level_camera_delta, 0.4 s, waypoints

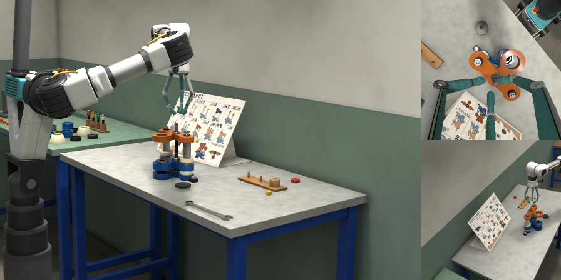R -111 391 2379, 1 100 0, -79 0 61, 26, tips 0 -19 200, 17 9 200, -17 9 199. Base. Camera 644, 0 21 98, 100 -1 0

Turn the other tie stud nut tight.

R512507484500404500501t500500500i499500500m500500500 B500500500
